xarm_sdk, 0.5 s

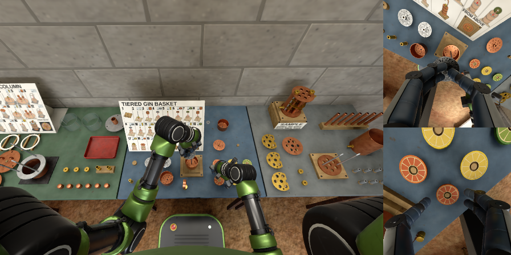R 342 -142 47, -1 -1 -100, -70 -72 1, 63, tips 0 -40 145, 12 40 147, -12 40 147. L 411 8 218, -2 2 -100, 43 -90 -3, 2, tips 0 10 145, 12 -9 146, -12 -11 147. Base. Head 0 58. Camera 100 0 912, 53 0 -85, 0 -100 0
right.set_servo_cartesian([342.3, -141.9, 47.4, 179.3, 0.1, -44.1])
right.set_gripper_position(427)
right.move_thumb(0.0, -40.4, 145.3)
right.move_index(11.5, 39.9, 146.8)
right.move_middle(-11.5, 40.0, 146.8)
left.set_servo_cartesian([411.4, 8.0, 218.3, -178.6, 0.4, 25.5])
left.set_gripper_position(16)
left.move_thumb(0.0, 9.7, 144.9)
left.move_index(11.5, -8.7, 146.4)
left.move_middle(-11.5, -10.8, 146.9)
base.move(0.0, 0.0, 0.0)
head.move(0.0, 58.0)

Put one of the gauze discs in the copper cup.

right.set_servo_cartesian([342.2, -142.1, 46.9, 179.3, 0.1, -44.1])
right.set_gripper_position(411)
right.move_thumb(0.0, -40.2, 145.3)
right.move_index(11.5, 38.9, 146.8)
right.move_middle(-11.5, 39.0, 146.9)
left.set_servo_cartesian([422.5, -3.2, 207.4, -178.5, 0.5, 25.5])
left.set_gripper_position(0)
left.move_thumb(0.0, 5.4, 143.4)
left.move_index(11.5, -6.4, 145.5)
left.move_middle(-11.5, -6.9, 145.3)
base.move(0.1, -0.1, 0.0)
